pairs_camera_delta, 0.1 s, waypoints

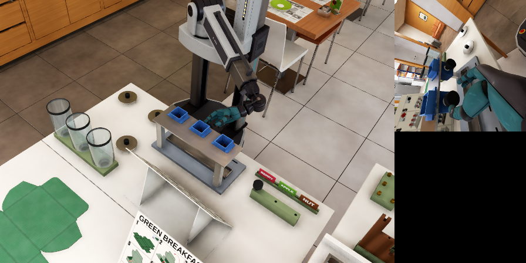R 66 -36 1600, -63 56 -54, -69 -8 72, 54, tips 15 13 122, 24 82 123, 7 82 123, -9 32 78, -18 32 70. Base. Camera 2067, 6 -68 -73

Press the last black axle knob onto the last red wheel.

position x=+20 y=+8 z=+1 rotation rx=-7.8 ry=+12.8 rz=-2.4 grip=+2 thumb thumb_x=+0 thumb_y=-1 thumb_z=+0 index index_x=+0 index_y=+2 index_z=+0 middle middle_x=+0 middle_y=+0 middle_z=+0 ring ring_x=+0 ring_y=+0 ring_z=+0 little little_x=+0 little_y=+0 little_z=+0 | base forward=+0 left=-1 turn_left=+0.0
